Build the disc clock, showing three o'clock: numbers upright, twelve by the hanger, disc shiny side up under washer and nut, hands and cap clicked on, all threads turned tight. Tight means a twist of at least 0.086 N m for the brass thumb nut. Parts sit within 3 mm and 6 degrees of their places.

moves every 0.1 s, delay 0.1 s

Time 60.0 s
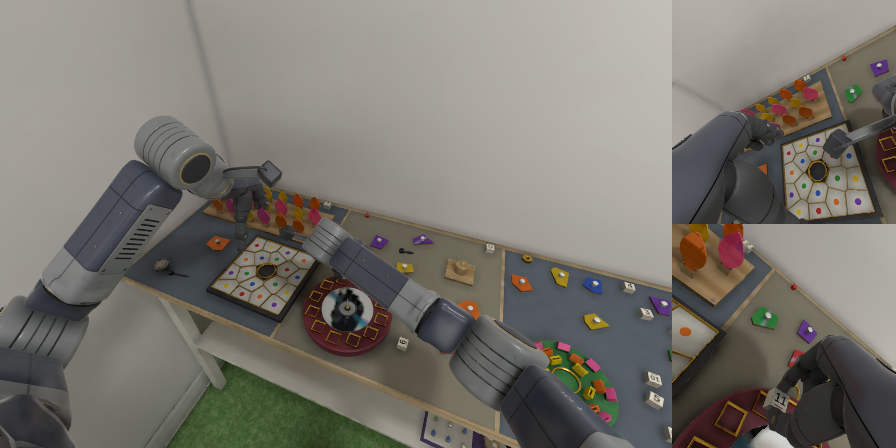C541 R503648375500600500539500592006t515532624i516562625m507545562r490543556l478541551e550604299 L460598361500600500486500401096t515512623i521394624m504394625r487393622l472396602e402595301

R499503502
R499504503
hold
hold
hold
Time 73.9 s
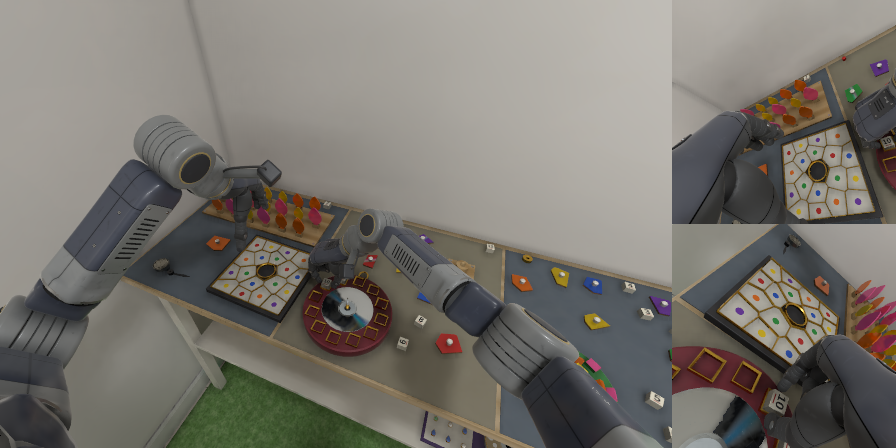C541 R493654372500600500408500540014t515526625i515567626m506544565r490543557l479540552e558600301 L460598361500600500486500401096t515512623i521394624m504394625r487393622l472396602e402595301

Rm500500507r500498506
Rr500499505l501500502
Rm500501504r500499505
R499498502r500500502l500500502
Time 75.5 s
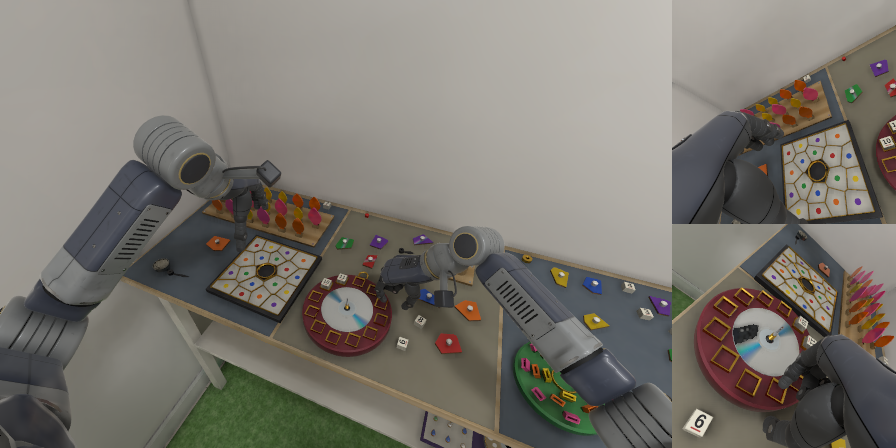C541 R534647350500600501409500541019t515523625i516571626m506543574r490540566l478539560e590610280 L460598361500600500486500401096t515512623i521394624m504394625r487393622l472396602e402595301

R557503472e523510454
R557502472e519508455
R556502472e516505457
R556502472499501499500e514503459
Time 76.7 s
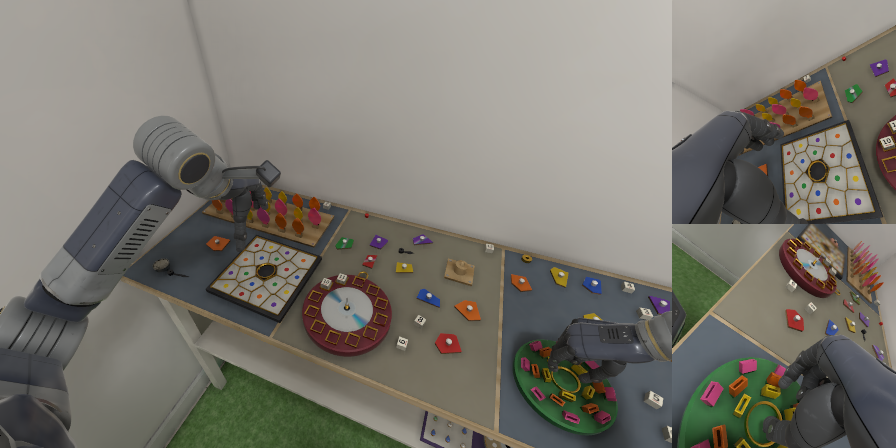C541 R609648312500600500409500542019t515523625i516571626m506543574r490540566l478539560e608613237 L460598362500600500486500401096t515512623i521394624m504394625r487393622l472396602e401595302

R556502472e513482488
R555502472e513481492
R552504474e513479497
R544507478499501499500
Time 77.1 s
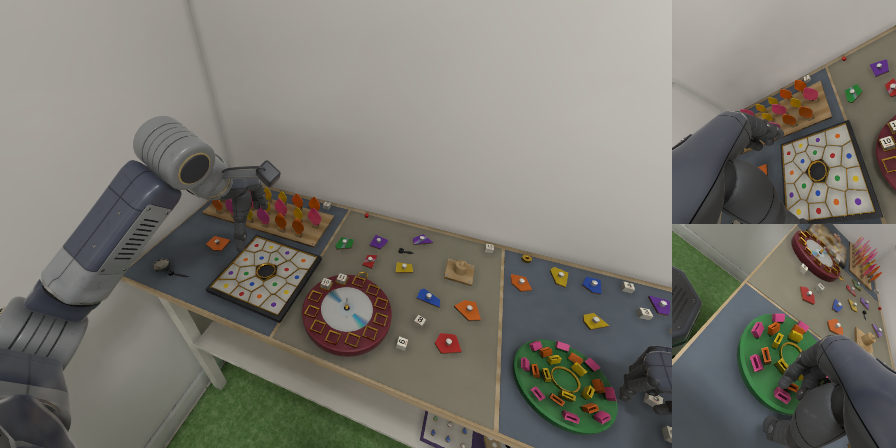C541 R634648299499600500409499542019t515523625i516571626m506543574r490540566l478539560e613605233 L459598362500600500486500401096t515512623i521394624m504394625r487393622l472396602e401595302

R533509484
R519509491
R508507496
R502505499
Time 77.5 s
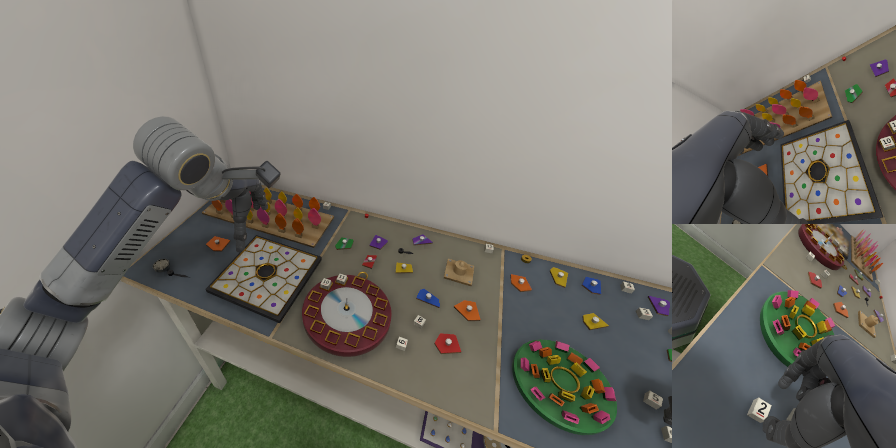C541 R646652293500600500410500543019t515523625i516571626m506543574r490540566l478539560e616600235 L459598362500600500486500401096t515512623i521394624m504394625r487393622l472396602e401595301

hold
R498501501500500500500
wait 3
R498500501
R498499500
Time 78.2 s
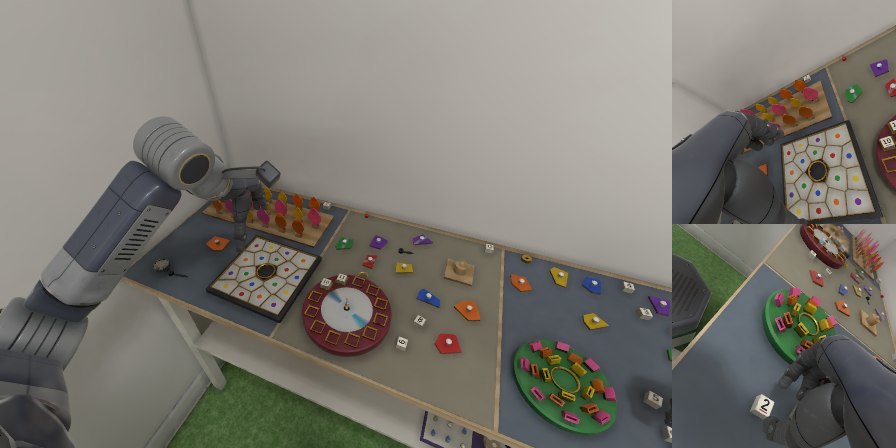C541 R647652292500600500410500543019t515523625i516571626m506543574r490540566l478539560e616600235 L459598362500600500486500401096t515512623i521394624m504394625r487393622l472396602e401595301

hold
hold
hold
R498504501
R498508501
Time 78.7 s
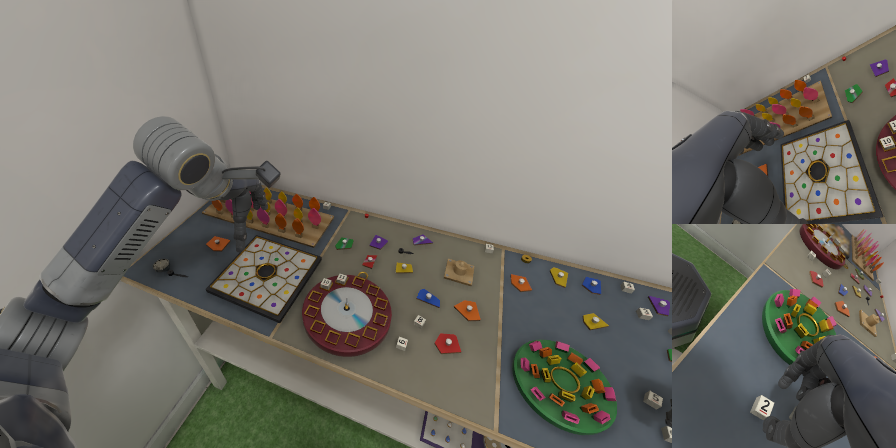C541 R647652292500600500410500543019t515523625i516571626m506543574r490540566l478539560e616600235 L459598362500600500486500401096t515512623i521394624m504394625r487393622l472396602e401595301

R498512502
R499515502t500505500i499495500
R499515501t500506500i500490500
R499514500t500506500i500494500
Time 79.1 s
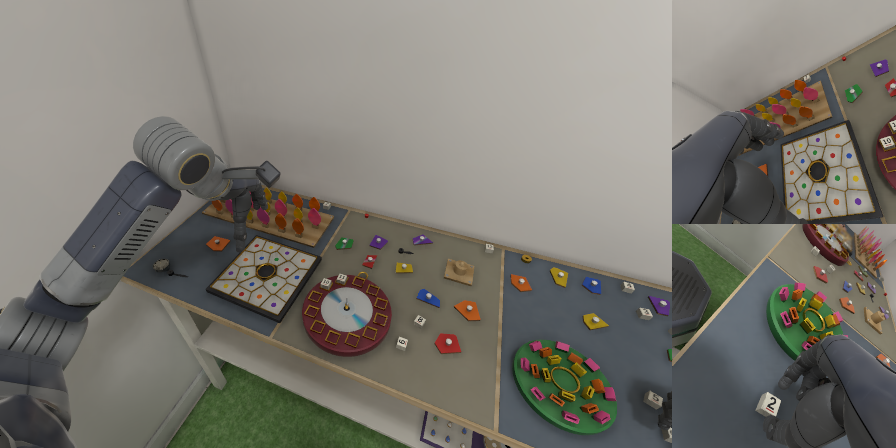C541 R647657293500600500410500543016t515525625i515569626m506543574r490540566l478539560e616601236 L459598362500600500486500401096t515512623i521394624m504394625r487393622l472396602e401595301

R498510501t500505500i500494500
R498506501t500504500
Rt500502499i500496499
Rt501507498i502491497m500500499r500500499l501500499
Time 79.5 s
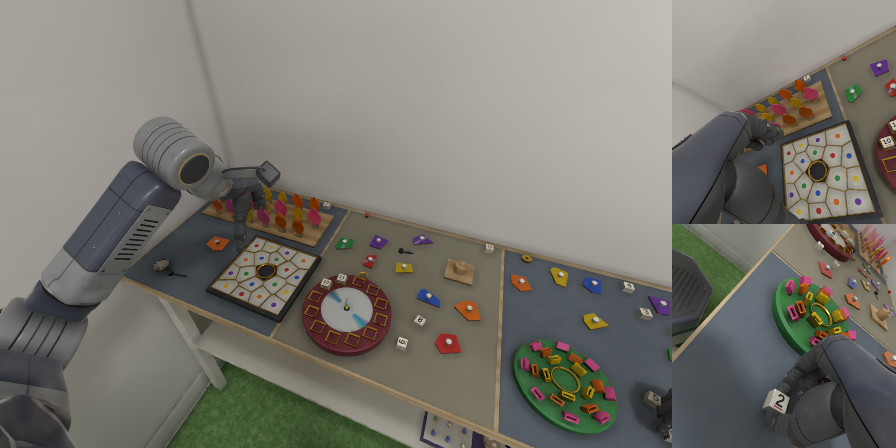C541 R647661293500600500410500543008t515530625i515563626m506543574r490540566l478539560e615602237 L459598362500600500486500401096t515512623i521394624m504394625r487393622l472396602e401595301

R499501501t501513496i502486495m500500497r500500497l501500497
Rt501515495i502486495
Rt501516495i502486495m500500497r500500497l501500497
Rm500500497r500500497l501500498
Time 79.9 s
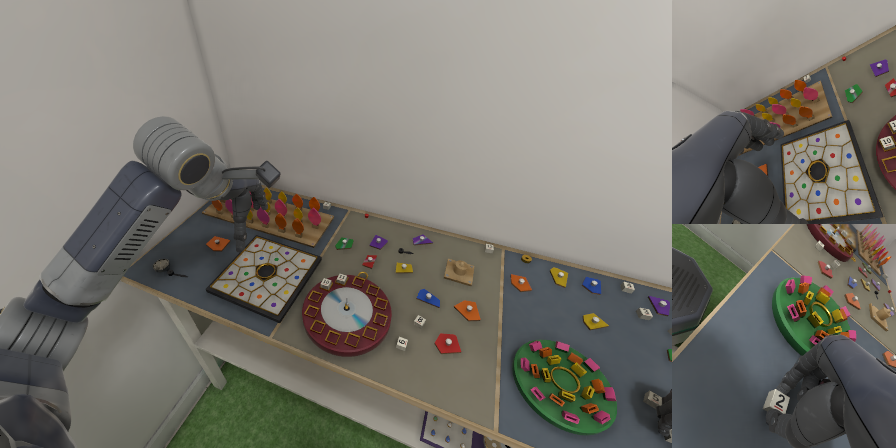C541 R647661293500600500410500543006t515531624i516560625m506544571r490540563l479539557e615602237 L459598362500600500486500401096t515512623i521394624m504394625r487393622l472396602e401595301

Ri503485495m500500497l500500498
Rm500500497r500500497l500500498
hold
Rt502515496m500500497r500500497l500501498
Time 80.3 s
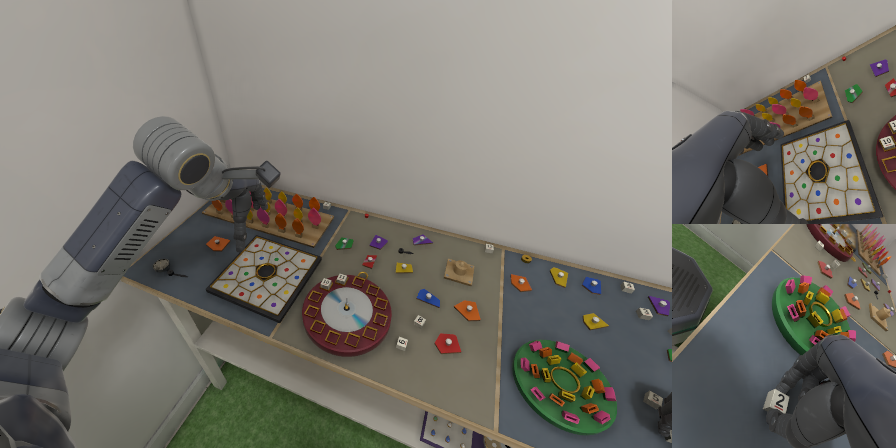C541 R647661293500600500410500543006t515531624i517560625m506544568r491540560l479539554e615602237 L459598362500600500486500401096t515512623i521394624m504394625r487393622l472396602e401595301

R498500501
R498497501i501485495m500500497r499501498l500501498
R496492502500501500500
R488486506500504500500
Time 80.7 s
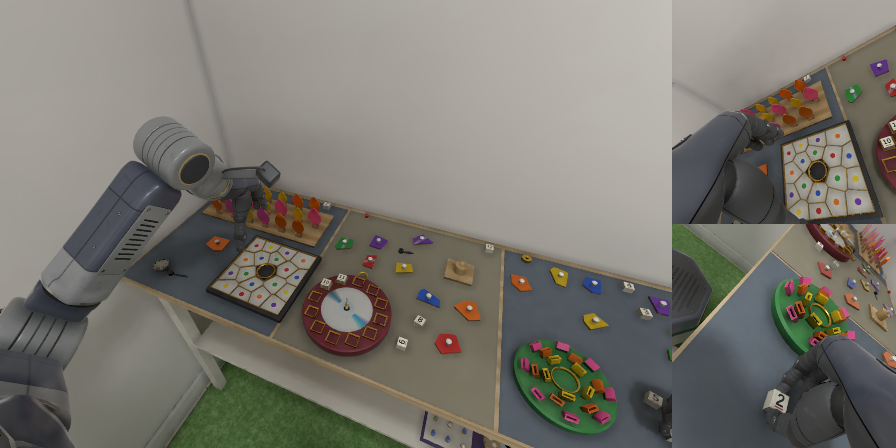C541 R646660293500600500410500543006t515531624i516561625m506544565r490540557l479540552e615602237 L459598362500600500486500401096t515512623i521394624m504394625r487393622l472396602e401595301

R477481512500507500500t503515495m500501498r500502499l500501499e496506482
R465479519500512500500e491512479
R455481524500516500500e485519481
R449485527500518500500e481522486
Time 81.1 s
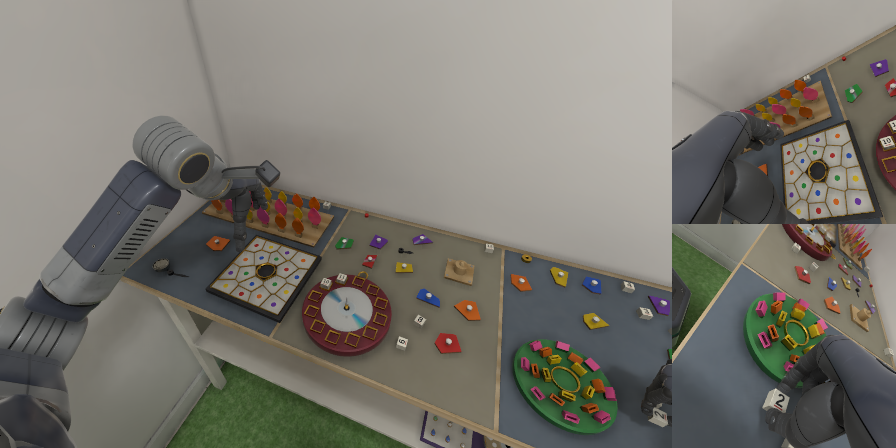C541 R635651299500600500417500555006t516531624i515561625m507545562r490542556l478542551e613606231 L459598362500600500486500401096t515512623i521394624m504394625r487393622l472396602e401595302

R446489529499519500500e480523490
R444494531499520501500e478523494
R443499531500521501500e477523497
R443501531500521500500
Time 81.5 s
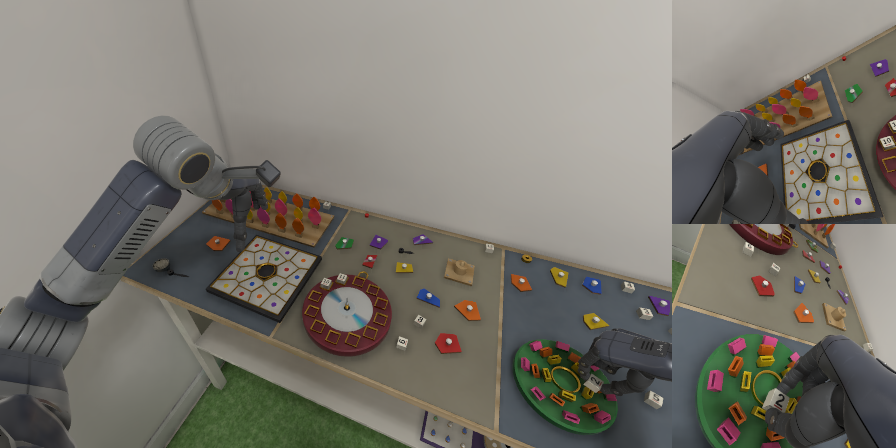C541 R612647311500600499436501577006t516531624i515561625m507545562r490542556l478542551e604616228 L459598362500600500486500401096t515512623i521394624m504394625r487393622l472396602e401595302

R443501531500521500500
R443500531500520500500t500515496r500501499
R444500532500520500500
R444501532500521500500
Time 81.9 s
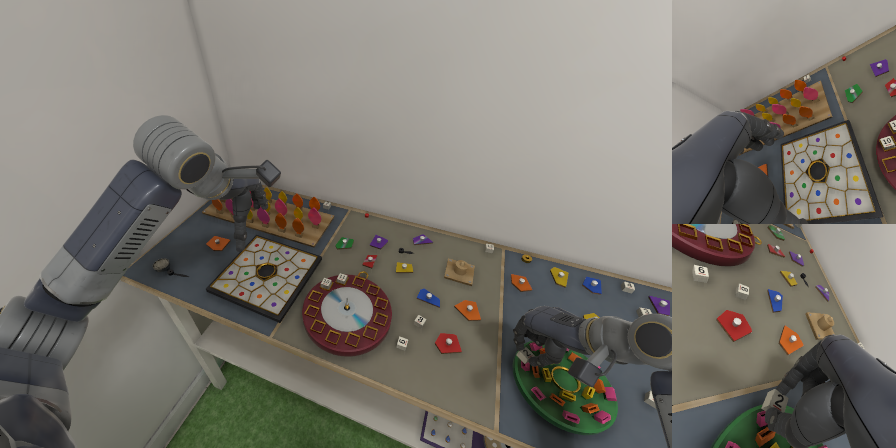C541 R587646324501600499462501592007t516531624i515561625m507545562r490543556l478542551e595624232 L460598362500600500486500401096t515512623i521394624m504394625r487393622l472396602e402595302

R443501531500521501500e486508522
R443501531501521501500e489504528
R444501532501521500500t500513496i502486495
R444501532500521500500
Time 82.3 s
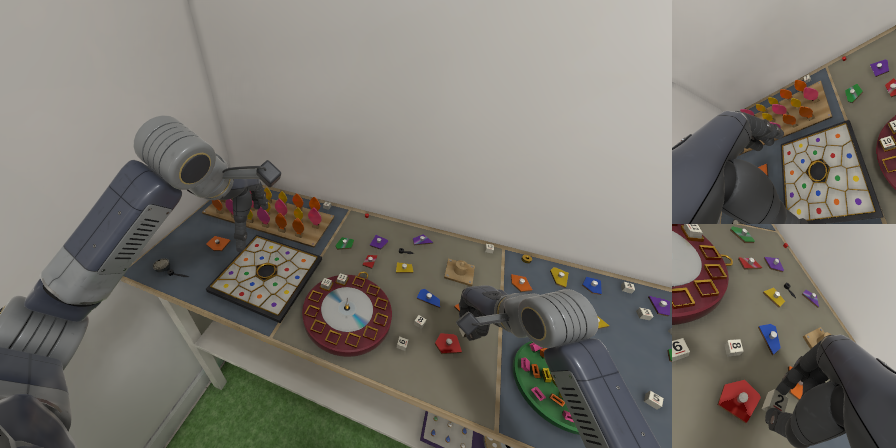C541 R563646337500600500492500600007t516531624i515561625m507545562r490543556l478542551e589627245 L460598362500600500486500401096t515512623i521394624m504394625r487393622l472396602e402595302

R444501532500521500500
R443502531500520500500
R444502530500519500500e476485549
R452504525501516500500t501514495e476486540
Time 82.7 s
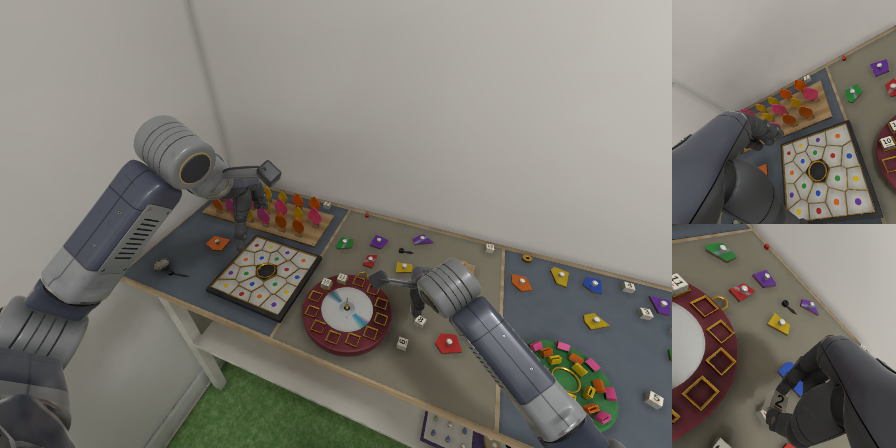C541 R539646350500600499523501597007t515531624i515561625m507545562r490543556l478542551e581624268 L460598361500600500486500401096t515512623i521394624m504394625r487393622l472396602e402595301

R464506520501513500500e478490526
R478507512500508500500
R489506507500503500500t501515496i502485495
R495505503
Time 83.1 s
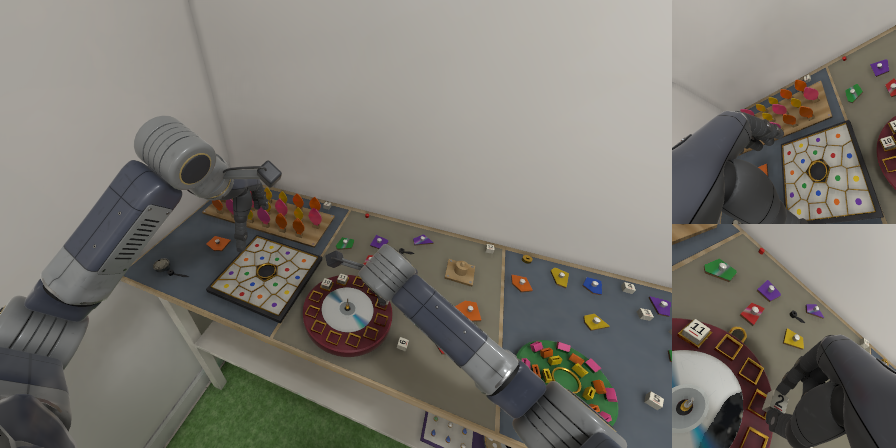C541 R526648357501600499538500592007t515531624i515560625m507545562r490543556l478542551e571618283 L460598361500600500486500401096t515512623i521394624m504394625r487393622l472396602e402595301

hold
hold
R499502501500500500500
R499503501
R499505502500502500500
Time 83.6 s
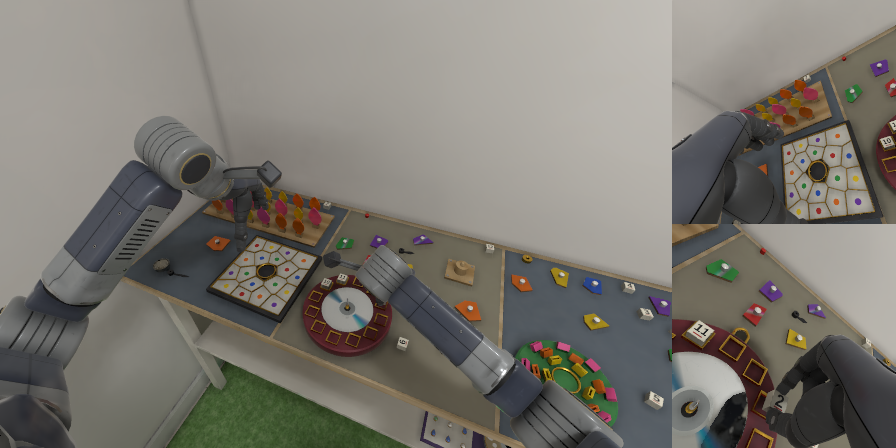C541 R526649357500600500539500592007t515531624i515561625m507545562r490543556l478542551e570618283 L460598361500600500486500401096t515512623i521394624m504394625r487393622l472396602e402595301

R500508503500503500500
R500512503500503500500
R499514503
R499512502500501500500
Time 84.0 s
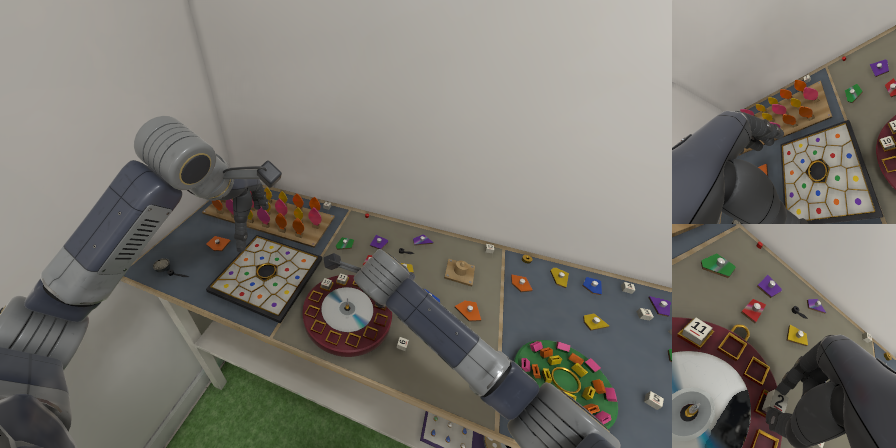C541 R526652358500600500542500591007t515531624i515561625m507545562r490543556l478542551e569619283 L460598361500600500486500401096t515512623i521394624m504394625r487393622l472396602e402595301

R499508502t501511497i502489496
Rt500504499i500496499
Rt500499500i500501500
Rt500498500i500503500
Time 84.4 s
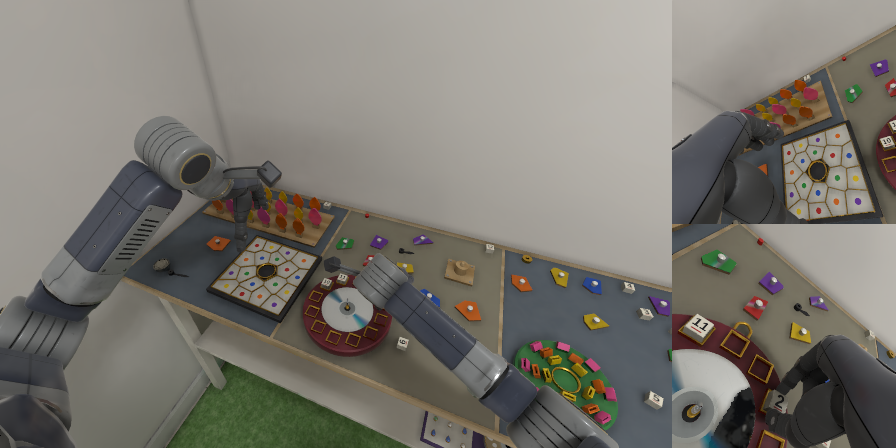C541 R526654358500600500542500591008t515530624i515561625m507545562r490543556l478542551e569620282 L460598361500600500486500401096t515512623i521394624m504394625r487393622l472396602e402595302

Rt500497500i499504500
Rt500497500i499504500
R499502501t500497500
Ri500502500
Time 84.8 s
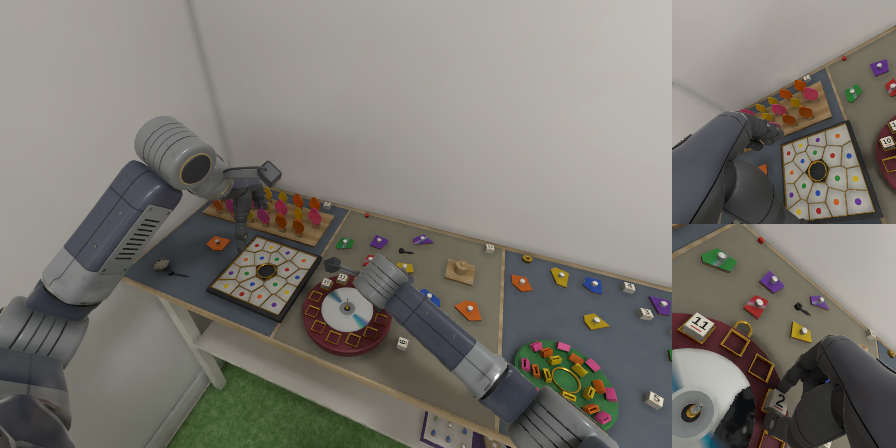C541 R526655358500600500543500591013t515527624i515565625m507545562r490543556l478542551e569620282 L460598361500600500486500401096t515512623i521394624m504394625r487393622l472396602e402595301

Rt501500500i500502500m500500502r500499502l500499501
Rt500501500m500499507r500498506l501498505
Rm500498508r500499505l500499504
Rm500499504r500499503l500499503
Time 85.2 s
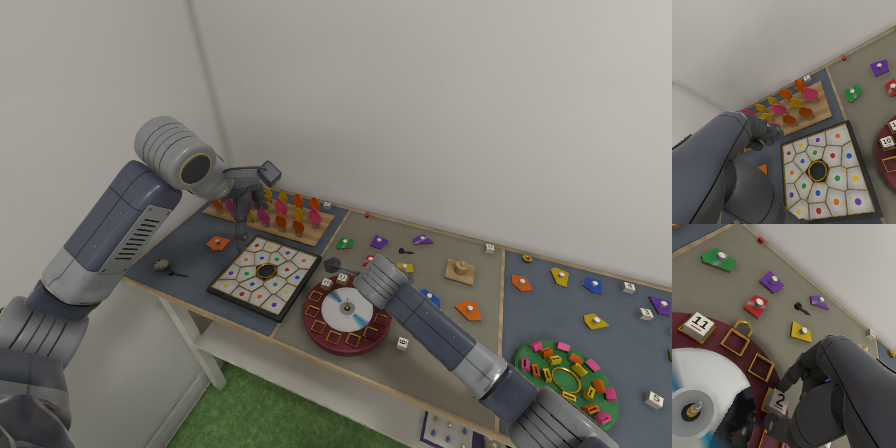C541 R526654358500600500543500591015t515526624i515568626m507544567r490541559l479540554e569620282 L460598361500600500486500401096t515512623i521394624m504394625r487393622l472396602e402595301

Rm500500502r500498504l500500502
Rm500500502
Rl500500502
R499502502m500500502r500500502
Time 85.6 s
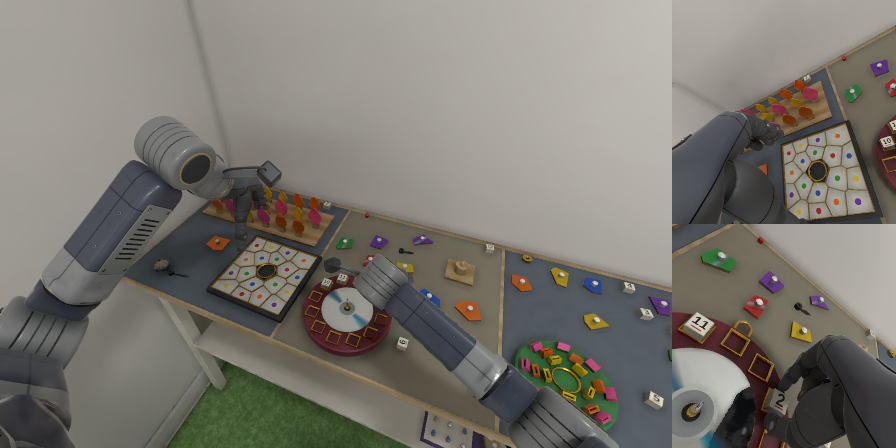C541 R526654358500600500543500591014t515526624i515568626m507543571r490539564l478540557e569620282 L460598361500600500486500401096t515512623i521394624m504394625r487393622l472396602e402595301

R499503502m500500502l500500502
Rm500500502
Rm500500502r500501501l501499502
hold
Rm499501501
R499500502
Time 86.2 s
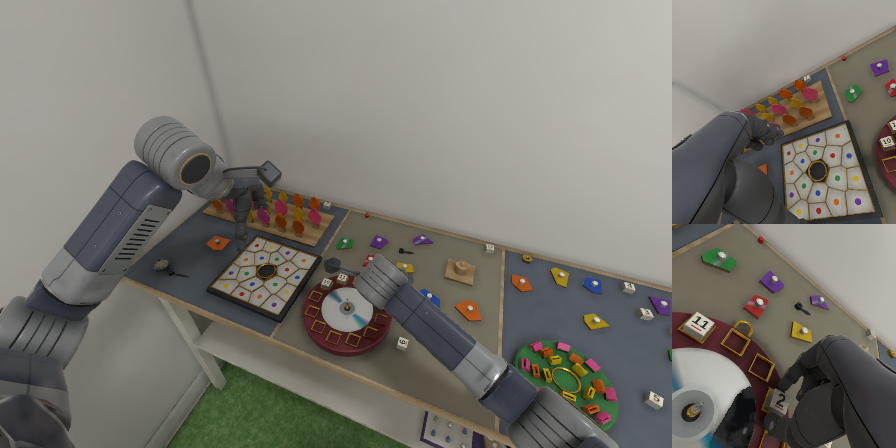C541 R526655358500600500543500591014t515526624i515568626m507543573r490540566l479539560e569620282 L460598361500600500486500401096t515512623i521394624m504394625r487393622l472396602e402595301

R499496502
R503493500
R511491496500501500500
R523492491
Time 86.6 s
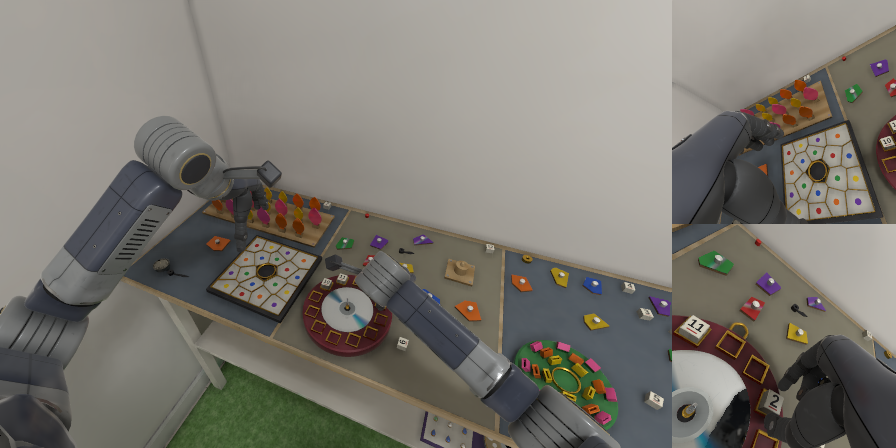C541 R527652357500600500543500590014t515526624i515568626m506543574r490540566l479539560e569620282 L460598361500600500486500401096t515512623i521394624m504394625r487393622l472396602e402595301

R536495486e525511472
R546498482500501500500t500496500i500503500e528514462
R553500479e524516454
R556501479t500497500e518516451
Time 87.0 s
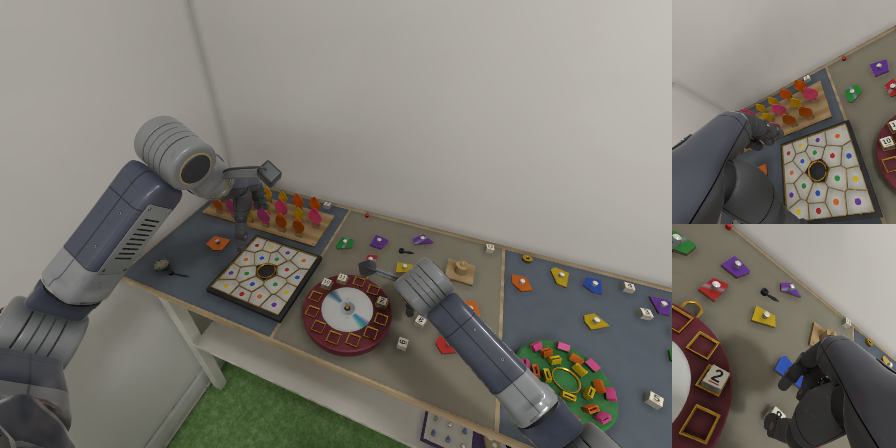C541 R544649350499600501544500590017t515525624i515569626m506544574r490540566l479539560e577624272 L460598361500600500486500401096t515512623i521394624m504394625r487393622l472396602e402595301

R557501479499501499500e513514451
R557501479e508512453
R558500481e504509456
R558501482e501507461
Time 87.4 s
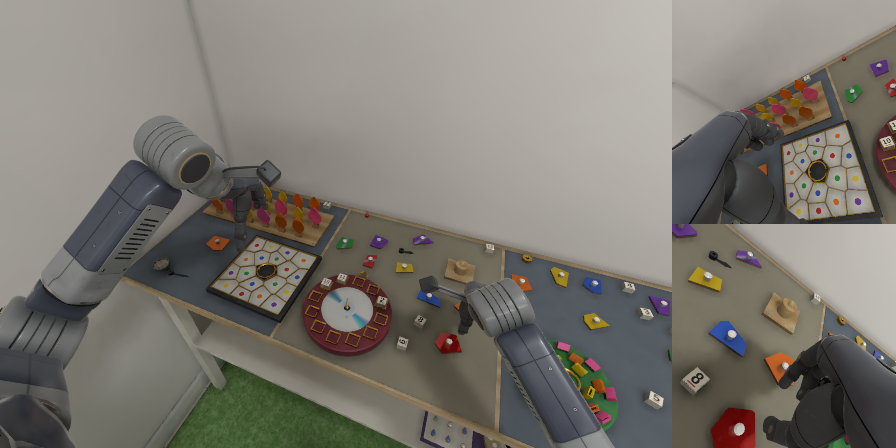C541 R570649340500600500545500589019t515523624i515571626m506544574r490540566l479539560e583629254 L460598362500600500486500401096t515512623i521394624m504394625r487393622l472396602e402595302

R559501482499501500500e500505466
R559501482e502502471
R559501482500501499500e504499474
R559501482e507498478
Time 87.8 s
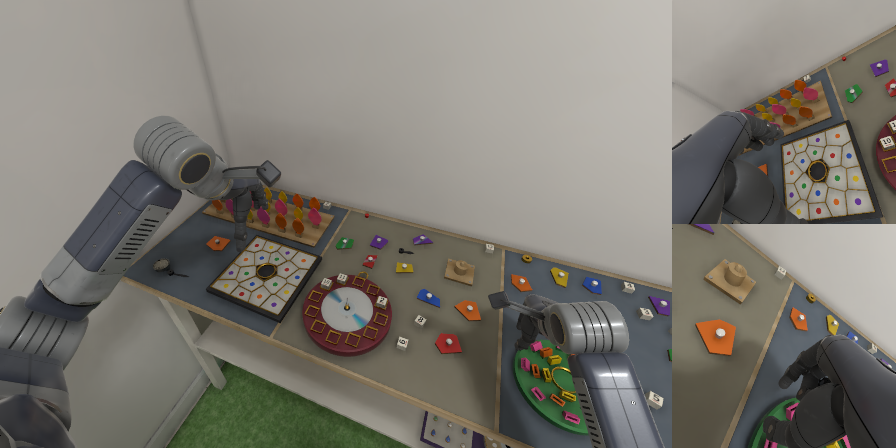C541 R596649332500600500546500589019t515523624i515571626m506544574r490540566l479539560e584631241 L460598362500600500486500401096t515512623i521394624m504394625r487393622l472396602e402595302

R558501482e509496481
R558501481499501500500e512493483
R558501480e513491484
R557502478500501500500e514490485
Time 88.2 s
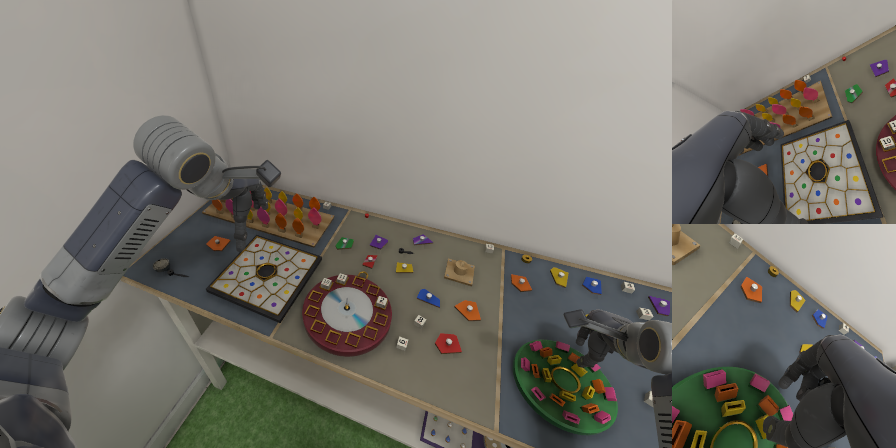C541 R622649323500600499547501589019t515523624i515571626m506544574r490540566l479539560e588629234 L460598362500600500486500401096t515512623i521394624m504394625r487393622l472396602e402595302

R556502477500502500500e515489486
R556502476e516488488
R555501475500502499500e517487489
R555501474500502499500e518485490
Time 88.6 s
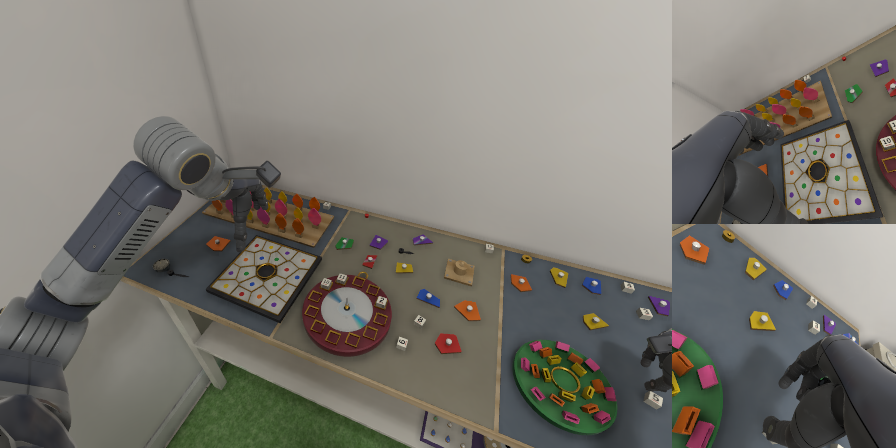C541 R647650312500600499548501588019t515523624i515571626m506544574r490540566l479539560e595624229 L460598362500600500486500401096t515512623i521394624m504394625r487393622l472396602e401595302

R554502472500502500500e518483492
R548503474500502500500e517484494
R540505478500502499500e514486496
R528505485500502499500
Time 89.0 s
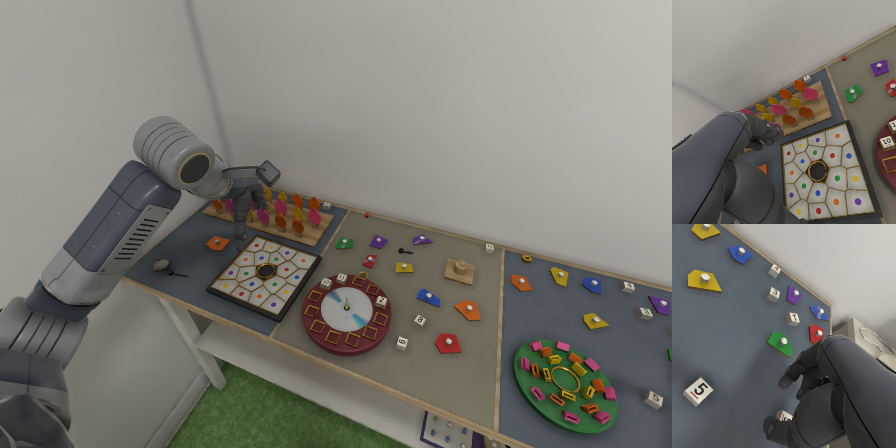C541 R669650301500600500551500586019t515523624i515571626m506544574r490540566l479539560e602617227 L459598362500600500486500401096t515512623i521394624m504394625r487393622l472396602e401595302

R515505492
R506505497
hold
hold
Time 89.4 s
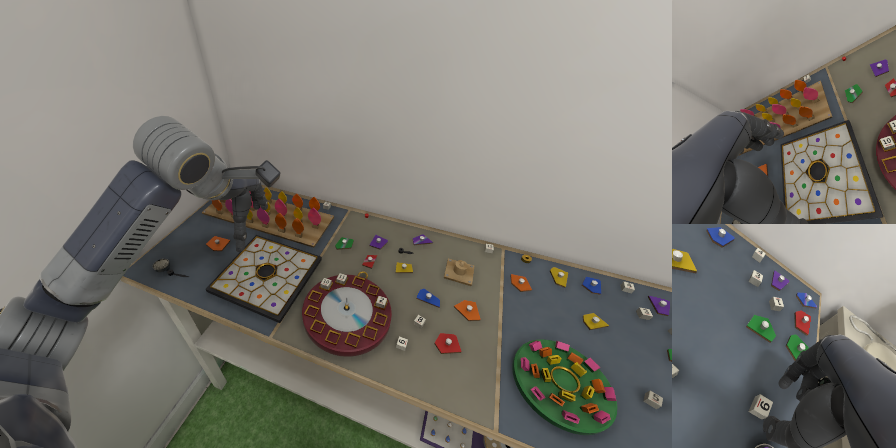C541 R676652297500600500552500585019t515523624i515571626m506544574r490540566l479539560e605615227 L459598362500600500486500401096t515512623i521394624m504394625r487393622l472396602e401595302

hold
hold
hold
R498500501
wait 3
R499503501
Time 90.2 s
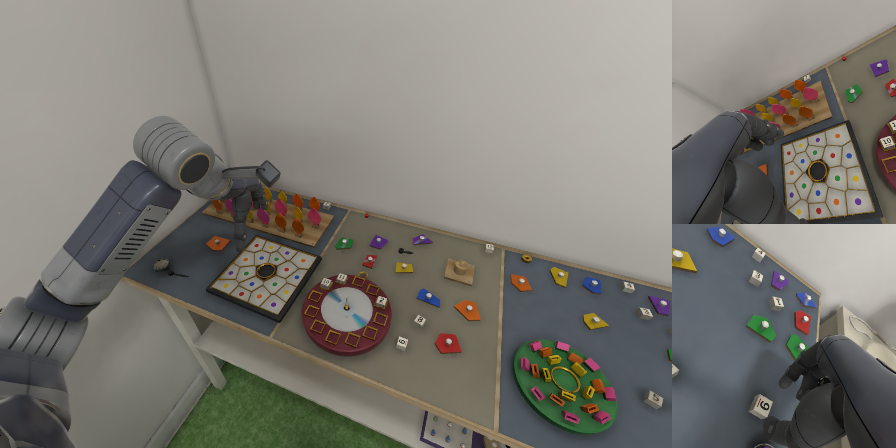C541 R676652297500600500552500585019t515523624i515571626m506544574r490540566l479539560e605615227 L459598362500600500486500401096t515512623i521394624m504394625r487393622l472396602e401595302

R498507502
R498512502
R498515502t500505500i500495500
R498515501t500506500i500494500
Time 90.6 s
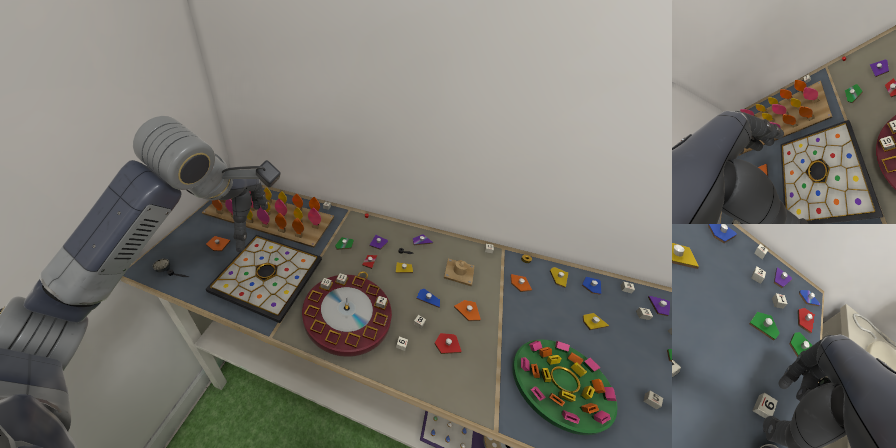C541 R676655297500600500552500585019t515523624i515571626m506544574r490540566l479539560e604616227 L459598362500600500486500401096t515512623i521394624m504394625r487393622l472396602e401595302

R499514501i500494500
R499510501t500505500i500494500
R498506501t500504500i500495500
Rt500504500
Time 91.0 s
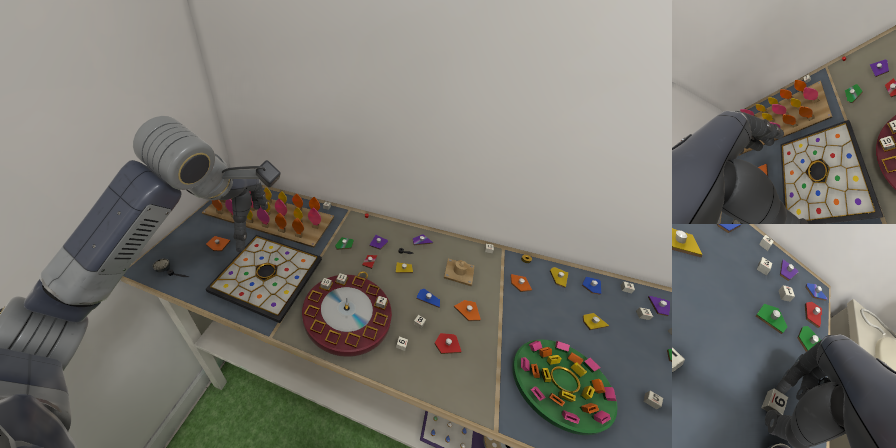C541 R676660297500600500552500585009t515530624i515564626m506544574r490540566l479539560e603617228 L459598362500600500486500401096t515512623i521394624m504394625r487393622l472396602e401595302

R499502501t500503499i500495498
Rt501509497i502489496m500500498r500500498l500501498
Rt501514496i502485495m500500497r500500497l501500497
Rt501515495l501500497
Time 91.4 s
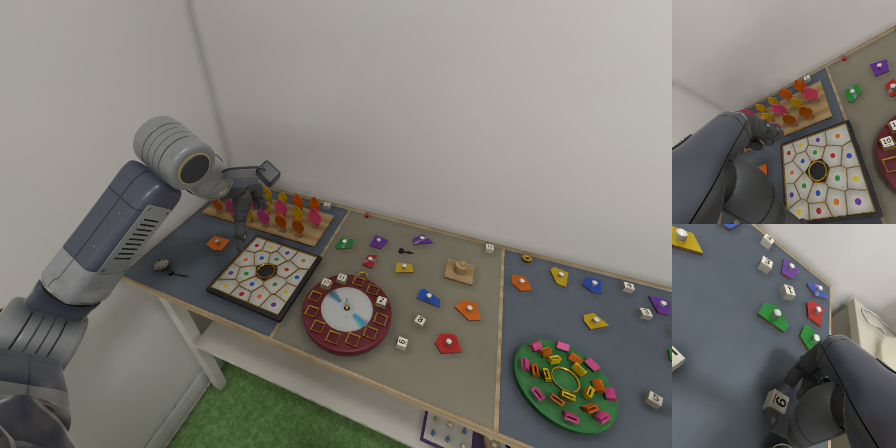C541 R676661297500600500552500585007t515530624i516561625m506544573r490540565l479539559e603617228 L459598362500600500486500401096t515512623i521394624m504394625r487393622l472396602e401595302

Rt501516495i502486495m500500497r500500497l501500497
Rt502516495m500500497r500500497
Rm500500497l500500498
Rm500500497r499500497l500500498
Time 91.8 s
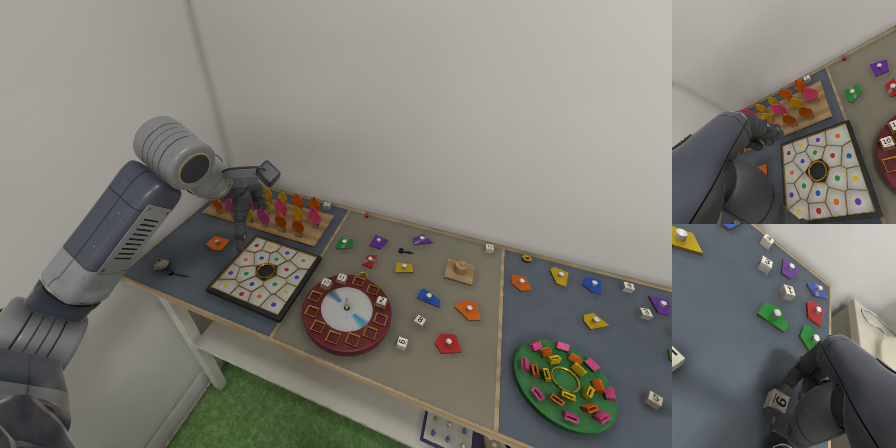C541 R676661297500600500552500585006t515531624i516561625m506544569r491540561l479539555e603617228 L459598362500600500486500401096t515512623i521394624m504394625r487393622l472396602e401595302

hold
R498500501m500500497r500501497l500501498
R498496501500499501500
R497492502m500500497r500501498l500501498
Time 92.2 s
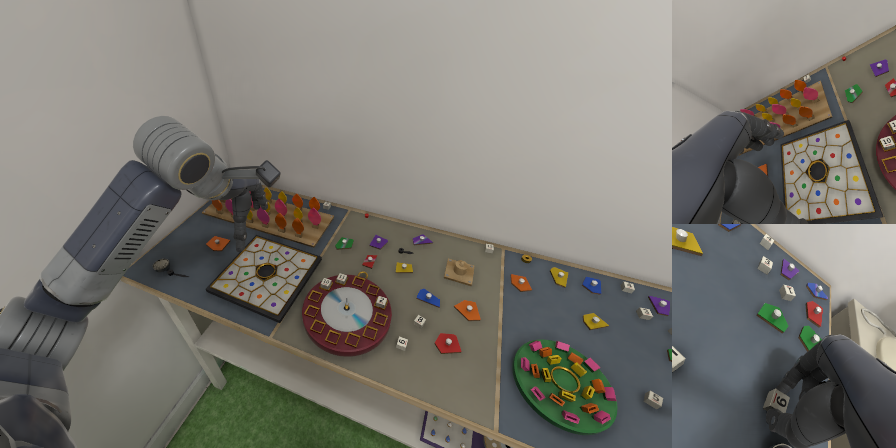C541 R676660297500600500552500586006t515531624i516561625m506544566r490540558l479540553e603617228 L459598362500600500486500401096t515512623i521394624m504394625r487393622l472396602e401595302

R490488505500497500500
R481485509500494500500
R467484516500489500500m500501498r500501499l500501499e499500495
R456486522500484500500e497502495
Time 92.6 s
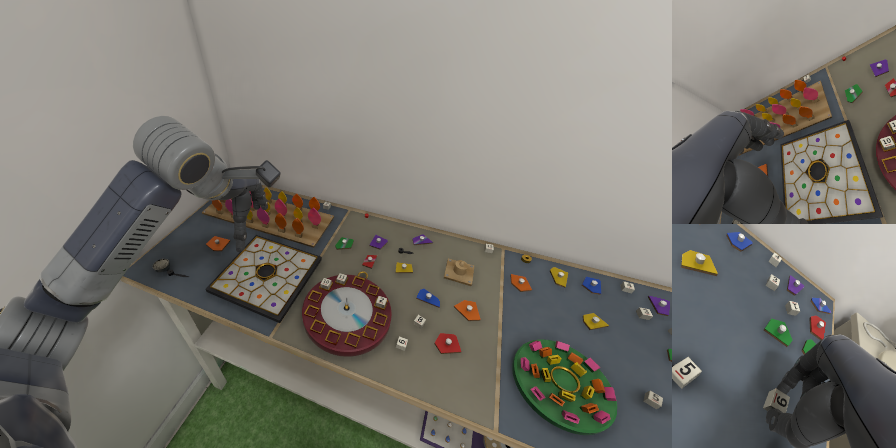C541 R670654300500600500546500589006t515531624i516561625m506544564r490541557l479541551e602617227 L459598362500600500486500401096t515512623i521394624m504394625r487393622l472396602e401595302

R448488524500482500500e495505498
R444489525500481501500r499502499e494506501
R442491526499481501500e495505502
R442491526500481500500e496504504
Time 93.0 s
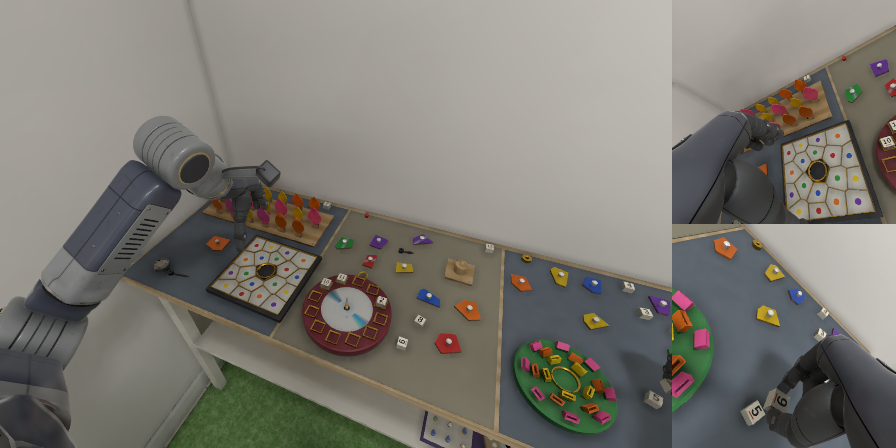C541 R648649310500600500520500598007t515531624i515561625m506545562r490543556l478542551e600620227 L459598362500600500486500401096t515512623i521394624m504394625r487393622l472396602e401595302

R441493524500482500500e496504504
R441494523500483501500
R441496523499484501500
R440497523499484501500
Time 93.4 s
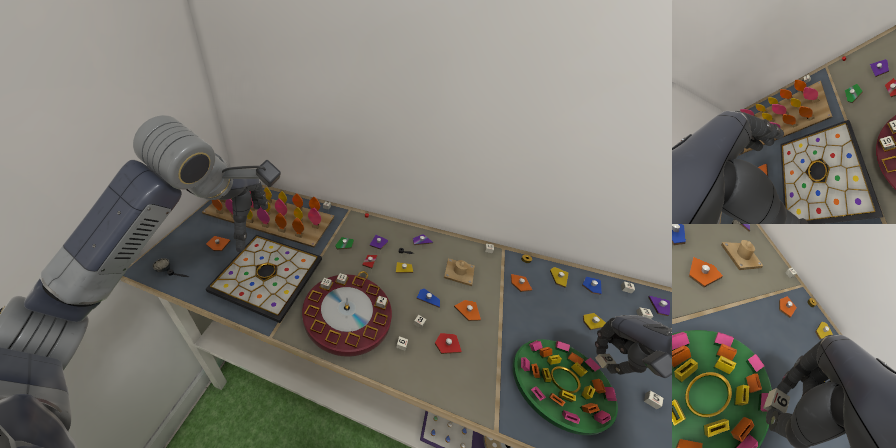C541 R622645320500600500493500600007t515531624i515561625m506545562r490543556l478542551e598622230 L459598362500600500486500401096t515512623i521394624m504394625r487393622l472396602e402595302

R439498521500485500500e497502509
R439498520500486500500e497502509
R439498520500486500500e498501512
R439498519500486500500e499501515
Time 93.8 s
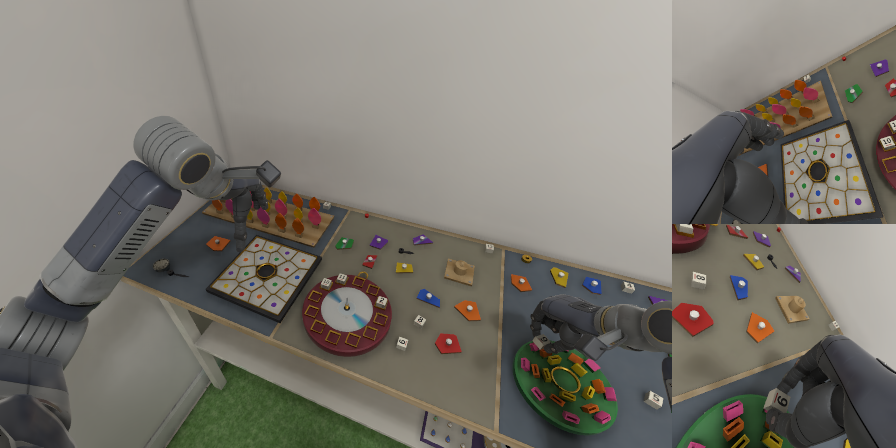C541 R596644329500600499471501596007t515531624i515561625m506545562r490543556l478542551e597623236 L460598362500600500486500401096t515512623i521394624m504394625r487393622l472396602e402595302

R439498519500487501500e499500517
R439498519500488501500e499498520
R439498519500488500500e499497523
R439498518501488500500e499495526
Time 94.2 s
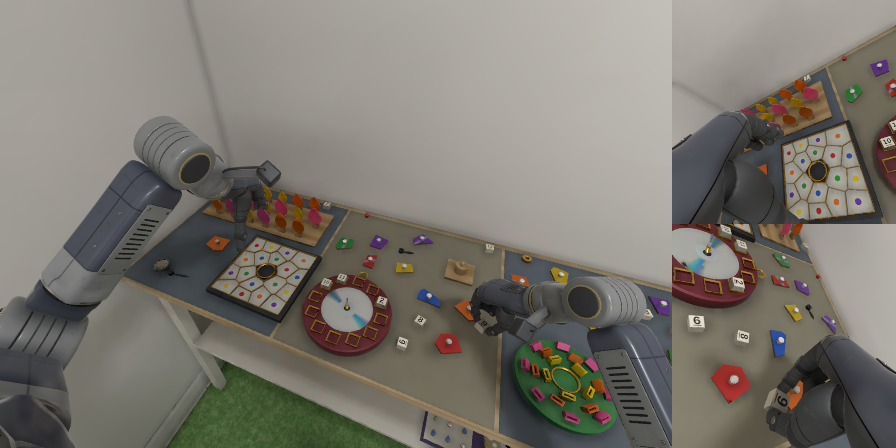C541 R569642336500600499453501588007t515531624i515561625m506545562r490543556l478542551e596622246 L460598362500600500486500401096t515512623i521394624m504394625r487393622l472396602e402595301

R439498519500487500500
R439498519500487500500
R439498520501487500500
R439499520501487501500
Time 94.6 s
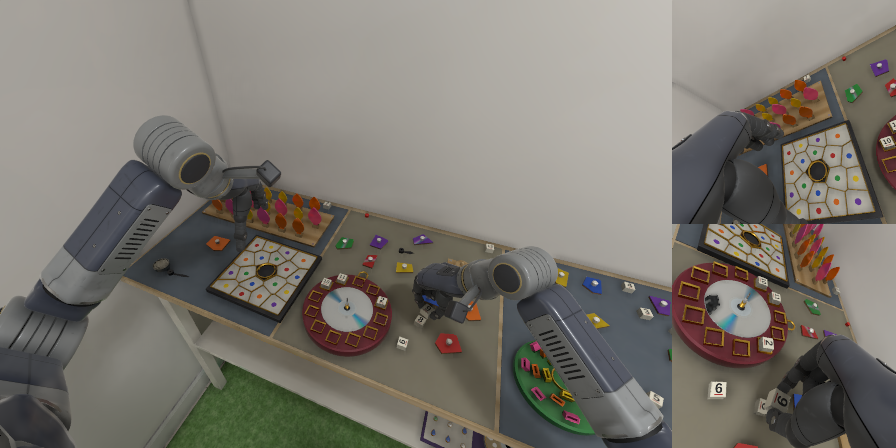C541 R543641344501600499437501577007t515531624i515561625m506545562r490543556l478542551e595618263 L460598362500600500486500401096t515512623i521394624m504394625r487393622l472396602e402595301

R439498520500486501500e486485536
R440499521500485500500e483482537
R440501521500485500500e477483536
R441504522500485501500e471485532
